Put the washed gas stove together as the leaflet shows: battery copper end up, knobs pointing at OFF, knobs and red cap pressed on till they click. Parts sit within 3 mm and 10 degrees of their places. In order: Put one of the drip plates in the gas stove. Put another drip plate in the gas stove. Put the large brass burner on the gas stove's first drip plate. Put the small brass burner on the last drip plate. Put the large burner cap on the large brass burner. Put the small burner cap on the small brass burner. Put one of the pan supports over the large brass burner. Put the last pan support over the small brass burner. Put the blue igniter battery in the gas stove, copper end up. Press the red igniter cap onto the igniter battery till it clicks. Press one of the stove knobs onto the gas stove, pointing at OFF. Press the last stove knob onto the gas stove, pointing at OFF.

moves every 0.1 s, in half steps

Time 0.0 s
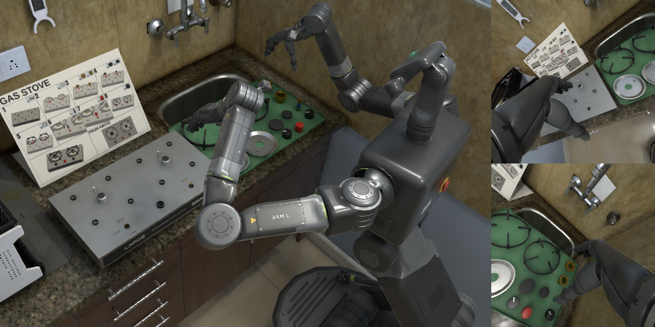C547 R545744599500600500423500564096t515488623i521606624m504606625r487607622l472604602e609758576 L496736493500600500577500436096t515512623i521394624m504394625r487393622l472396602e503721407

R502498500 L502498500
B501503501
B505511505
B509521510
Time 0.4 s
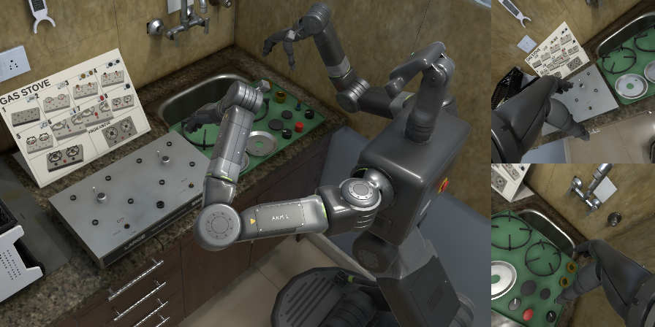C547 R543744598500600500422500563096t515488623i521606624m504606625r487607622l472604602e606758575 L495735492500600500578500437096t515512623i521394624m504394625r487393622l472396602e501721406

B513531515
B517540520
B520548523
B522554525
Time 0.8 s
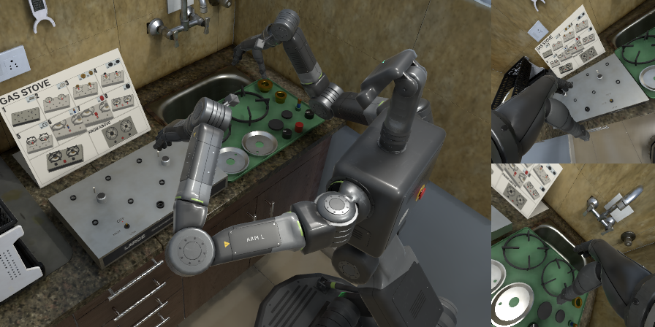C547 R515744581500600500418500558096t515488623i521606624m504606625r487607622l472604602e584758565 L474736473500600500582500442096t515512623i521394624m504394625r487393622l472396602e489722390

B524557527
B525560529
B524559529
B523558528
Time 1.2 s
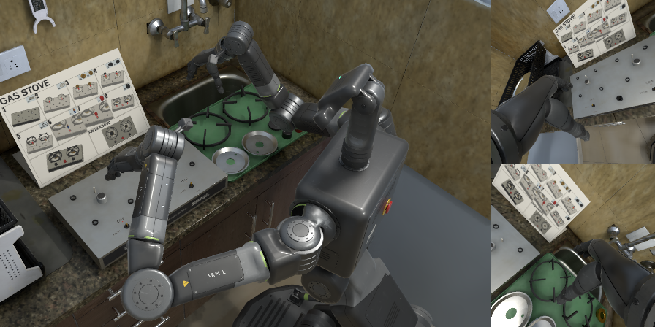C547 R484744561500600500414501551096t515488623i521606624m504606625r487607622l472604602e551758548 L452736449500600500586500449096t515512623i521394624m504394625r487393622l472396602e472721365

B522554526
B520549523
L506496504 B517540520
B513531515
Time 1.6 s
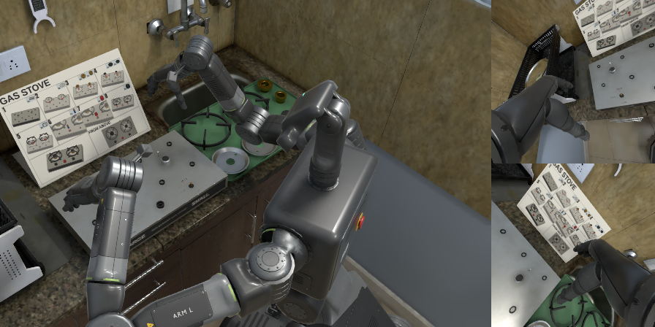C547 R455744537501600500410501544096t515488623i521606624m504606625r487607622l472604602e526758531 L432736423500600500590500456096t515512623i521394624m504394625r487393622l472396602e459721343

B509522510
B505512506
hold
hold
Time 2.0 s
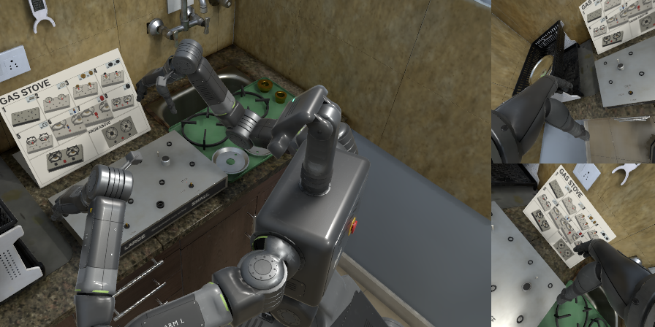C547 R451744533500600500410500543096t515488623i521606624m504606625r487607622l472604602e519758526 L429736419500600500590500457096t515512623i521394624m504394625r487393622l472396602e456721337

hold
R500498498
hold
hold
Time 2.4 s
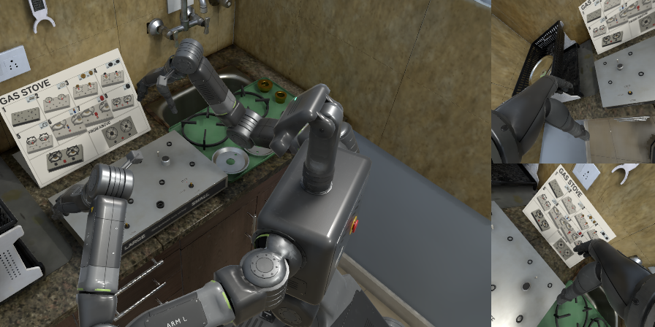C547 R451744533500600500410500543096t515488623i521606624m504606625r487607622l472604602e519758526 L429736419500600500590500457096t515512623i521394624m504394625r487393622l472396602e456721337

hold
hold
R524512504500512500500e528504528 L509498483
R546526504500524502500e559506558 L513498465
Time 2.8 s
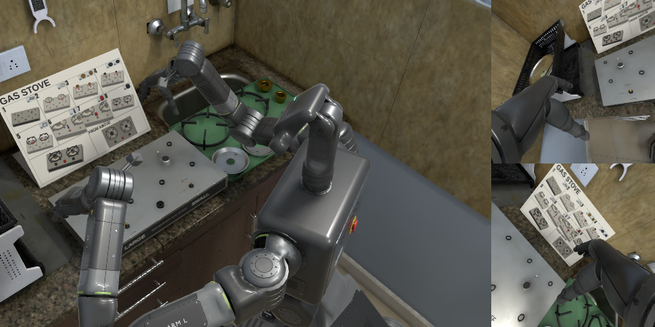C547 R454746533500600500413500548096t515488623i521606624m504606625r487607622l472604602e521758528 L430736416500600500590500457096t515512623i521394624m504394625r487393622l472396602e457721336

R563536505500532502500e580502574 L518496446
R569540507500534500500e584490574 L521496438
R571544506500536500500e584480568 L519496438
R571544506498538500500e581474560 L516498447
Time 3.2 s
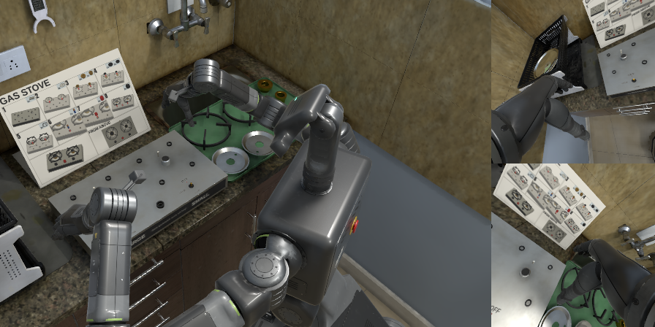C547 R468755534499600501428499569096t515488623i521606624m504606625r487607622l472604602e538757543 L433735404500600500590500457096t515512623i521394624m504394625r487393622l472396602e466722324

R569544507498538500500e576466552 L513498459
R569544507500538500500e570460545 L510498469
R571544506500538500500e565456539 L507498483
R571542506500538500500e559454533
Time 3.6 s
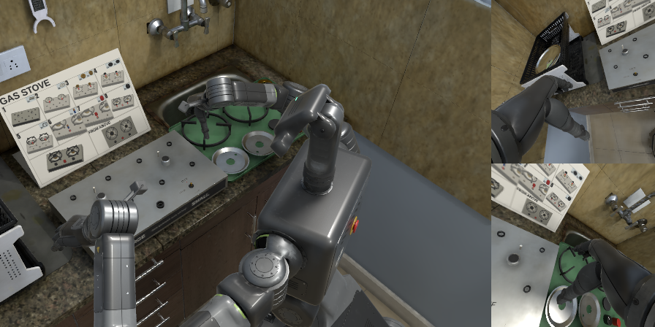C547 R483765535499600502450498586096t515488623i521606624m504606625r487607622l472604602e554749553 L435736398500600500590500457096t515512623i521394624m504394625r487393622l472396602e471722318

R569542507500538500500e552454528
R567544507500538500500e546456520
R565548507498536500500e541460515
R563550505500536500500e533466511
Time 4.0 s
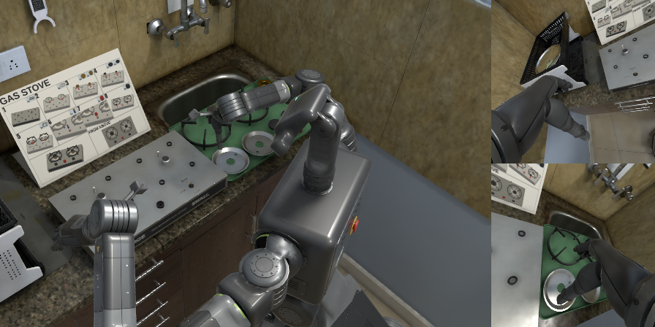C547 R497775536499600502475498597096t515488623i521606624m504606625r487607622l472604602e564740558 L435736398500600500590500457096t515512623i521394624m504394625r487393622l472396602e471722318

R556552504500536500500e521478506
R548552504500534500500e512486503
R532548503500528500500e504496502
R518538503500520500500e494502496
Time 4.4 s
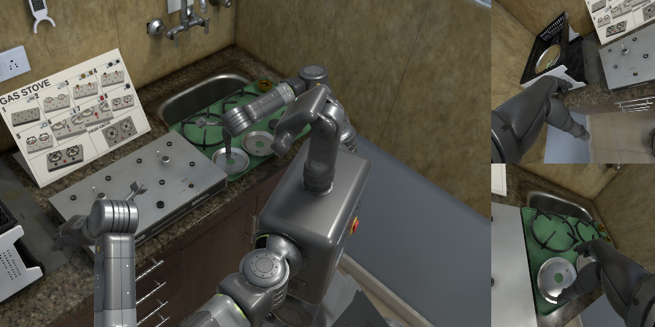C547 R505786537499600503497497600096t515488623i521606624m504606625r487607622l472604602e568737559 L435736398500600500590500457096t515512623i521394624m504394625r487393622l472396602e471722318

R506520502500512498500
R502506500
R500500500500500500500
R500498500
hold
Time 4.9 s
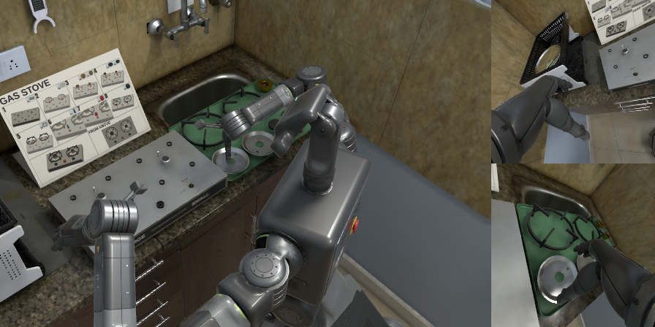C547 R506788537500600503501497600096t515488623i521606624m504606625r487607622l472604602e567737559 L435736398500600500590500457096t515512623i521394624m504394625r487393622l472396602e471722318

hold
hold
R500498500
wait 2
Rt500499500i500502500
Rt500493497i500508496m500504498r500502499
Rt500485492i500516491m500512493r500509495l500505497
Rt501480487i500521486m500518488r500513492l499509494
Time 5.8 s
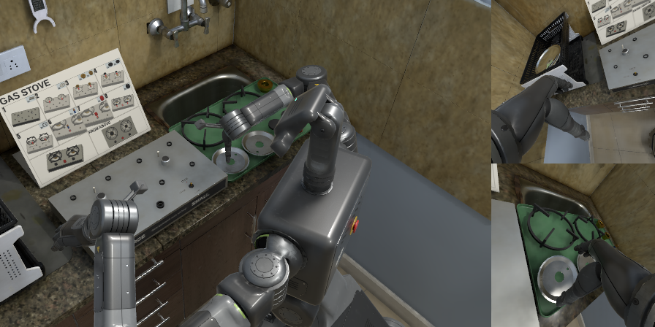C547 R506787537500600503501497600096t515481620i521611622m504611623r487610620l472605602e567737559 L435736398500600500590500457096t515512623i521394624m504394625r487393622l472396602e471722318

R502498500t500483487i500519485m500518486r500520486l498516486
Rm500512490l498516484
Rm500507494r500509492
Rt500498497r500504496
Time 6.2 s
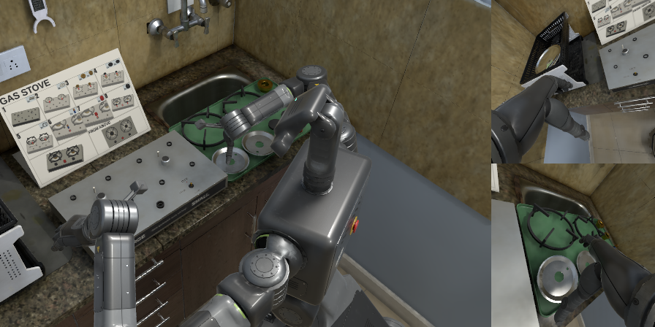C547 R506787537500600503501497600096t515464608i521629608m504629609r487629607l471621588e567737559 L435736398500600500590500457096t515512623i521394624m504394625r487393622l472396602e471722318

hold
Rt500505505i500495504m500495504r500495504l501498502
Rt500505505i500495505r500495504
Ri500495504m500495504r500495504
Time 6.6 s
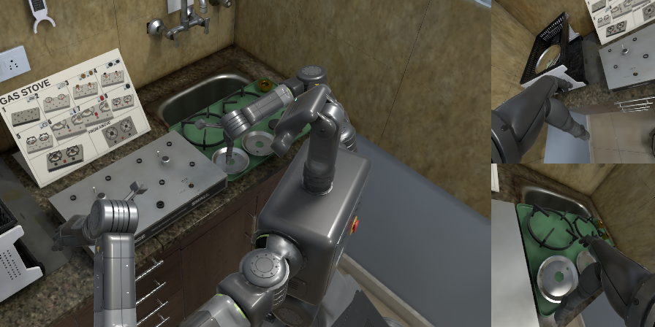C547 R506787537500600503501497600096t515467610i521626610m504626611r487626608l471619591e567737559 L435736398500600500590500457096t515512623i521394624m504394625r487393622l472396602e471722318

Rt500502502i500499500m500501500r500498502
Rt500505503i500496502m500499501
Rt499500500i500499501m500498502r500499501
Rt500503501i500499501m500498501
Rt500512506i500494503m500496502
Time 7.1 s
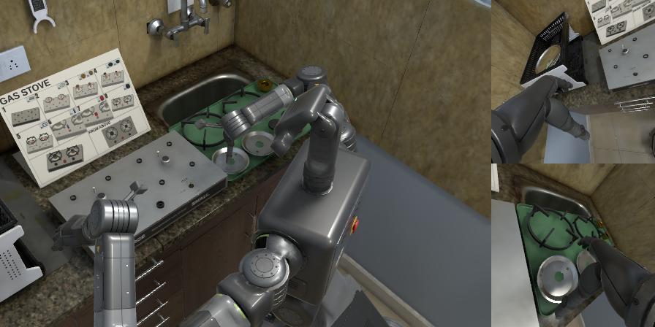C547 R506787537500600503501497600096t515470612i521623613m504624614r487624610l472618592e567737559 L435736398500600500590500457096t515512623i521394624m504394625r487393622l472396602e471722318

Rt500501500i500499500m500499500
Rt500505503i500497502m500498501
Rt500509504i500495502m500496501
Ri500494503
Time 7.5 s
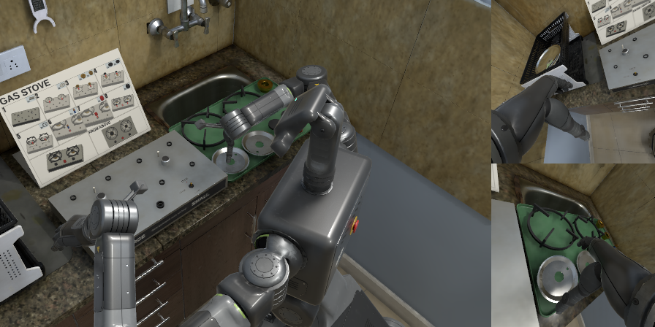C547 R506787537500600503501497600096t515479617i521618615m504621615r487624610l472618592e567737559 L435736398500600500590500457096t515512623i521394624m504394625r487393622l472396602e471722318

Rt500492496i500504498m500502500
hold
Rm500504499
hold
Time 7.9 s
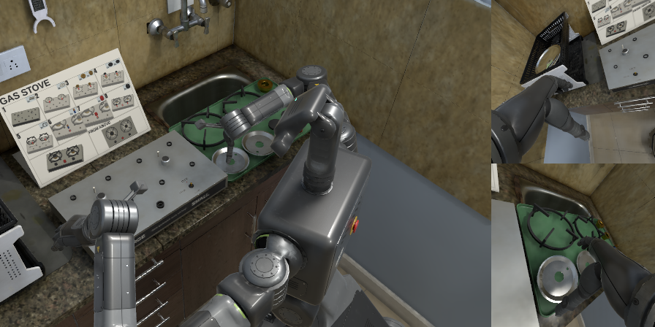C547 R506787537500600503501497600096t515472614i521622613m504623615r487624610l472618591e567737559 L435736398500600500590500457096t515512623i521394624m504394625r487393622l472396602e471722318

Ri500501500
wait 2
R500506500
R500512500e496494500
R500514500e496490500
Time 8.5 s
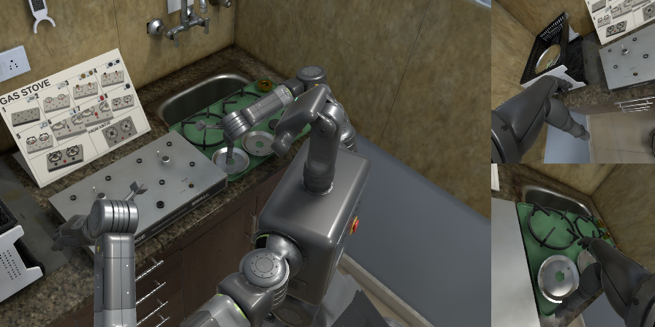C547 R506788537500600503501497600096t515471613i521623613m504623614r487624610l472618591e567737559 L435736398500600500590500457096t515512623i521394624m504394625r487393622l472396602e471722318

R500512500e496492500
R500514500
R500514500 L502498500
R500514500
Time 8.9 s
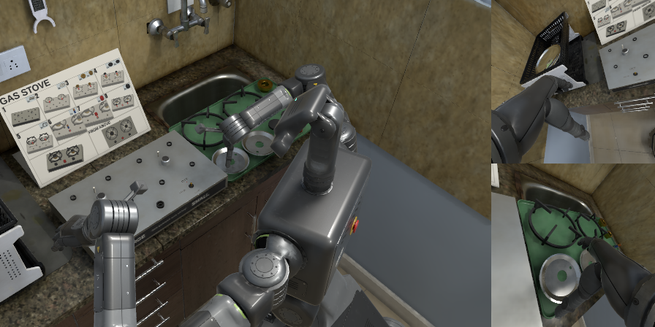C547 R506792537500600503501497600096t515471613i521623613m504623614r487624610l472618591e566736559 L435735398500600500590500457096t515512623i521394624m504394625r487393622l472396602e471722318

R500514500
R500514500
R500514500
R502514500
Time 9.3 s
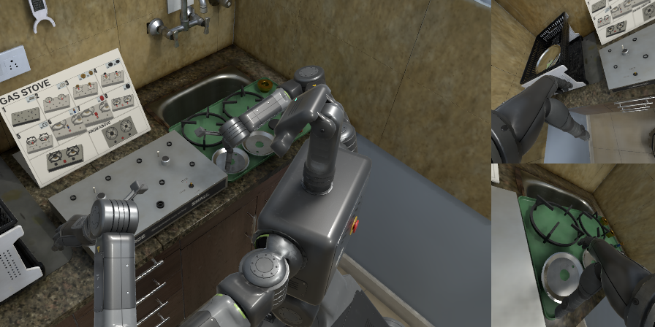C547 R506795537500600503501497600096t515471613i521623613m504623614r487624610l472618591e566738559 L435735398500600500590500457096t515512623i521394624m504394625r487393622l472396602e471722318

R502514500
R500514500
R500514500
R500514500
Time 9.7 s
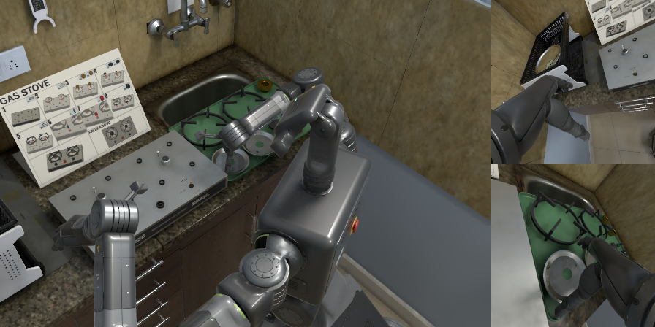C547 R506798537500600503501497600096t515471613i521623613m504623614r487624610l472618591e566739558 L435735398500600500590500457096t515512623i521394624m504394625r487393622l472396602e471722318

R500514500
R502514500
R502514500
R500514500
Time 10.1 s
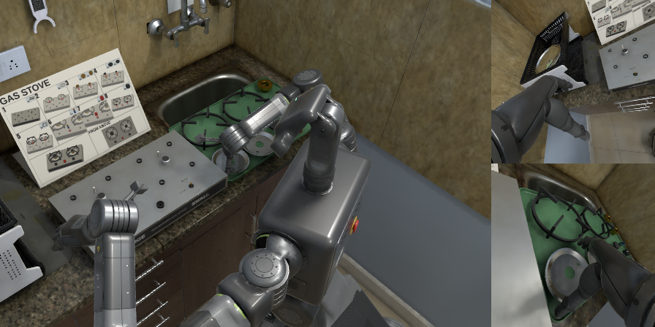C547 R506801537500600503501497600096t515471613i521623613m504623614r487624610l472618591e566741558 L435735398500600500590500457096t515512623i521394624m504394625r487393622l472396602e471722318

R500514500
R500512502
R500512502
hold
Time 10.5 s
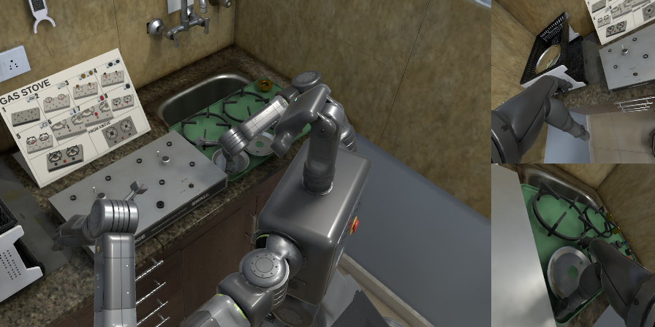C547 R506805537500600503501497600096t515471613i521623613m504623614r487624610l472618591e566742558 L435735398500600500590500457096t515512623i521394624m504394625r487393622l472396602e471722318

R502502500
hold
hold
Rt500503502i500496503m500497502r500497502l500497503
Rt500505503i500494504m500495504r500495504l500495505
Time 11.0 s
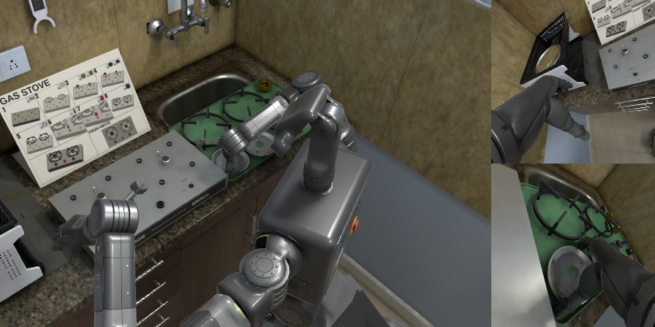C547 R506805537500600502501498600096t515470613i521622614m504623615r487623611l472617592e566742558 L435735398500600500590500457096t515512623i521394624m504394625r487393622l472396602e471722318

Ri500494504l500495505
Rt500505503i500494504m500495504r500495503l500495504
Ri500495503m500495503r500495503l500495504
Rt500505503i500495503m500495503r500495503l500494504
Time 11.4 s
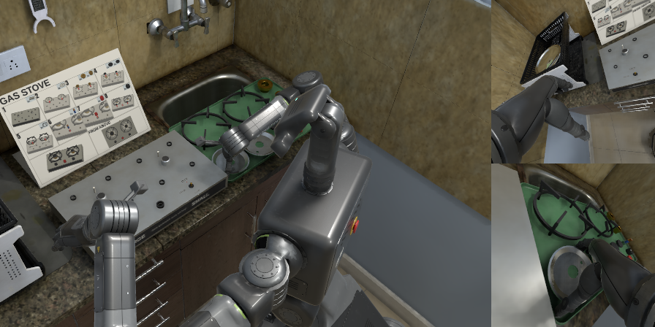C547 R506805537500600502501498600096t515471614i521615619m504617619r488618615l472610598e566742558 L435735398500600500590500457096t515512623i521394624m504394625r487393622l472396602e471722318

Rt500505503i501500500m500499500r500496503l500492505
Rt500505503i500501499r500496503l500494504
Rt500503501i500499500m500499500r500495503l500501499
Rt500505502i500496502m500497501
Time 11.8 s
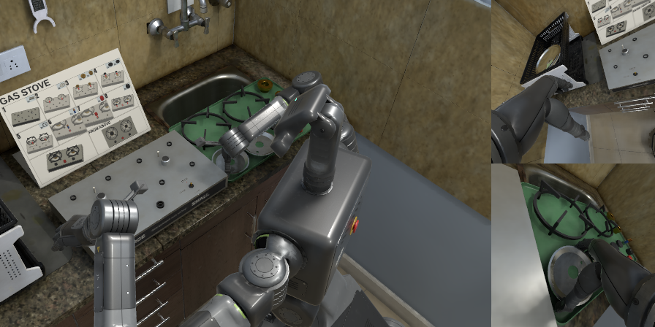C547 R506805537500600503501497600096t515477617i521614619m504616620r488612619l472603603e566742558 L435735398500600500590500457096t515512623i521394624m504394625r487393622l472396602e471722318

Rt500509503i500494503m500496502
hold
Rt499509503i499493503m500495502l499502499
R500498502r500497501
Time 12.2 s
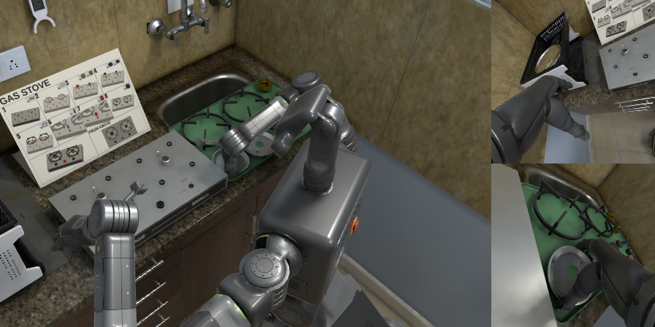C547 R506805537500600503500497600096t516480618i521613620m504615621r487611619l472603603e566742558 L435735398500600500590500457096t515512623i521394624m504394625r487393622l472396602e471722318

R500494502t498507502
R500478502
R500456500e498478504
R500428500e500468506 L500498500
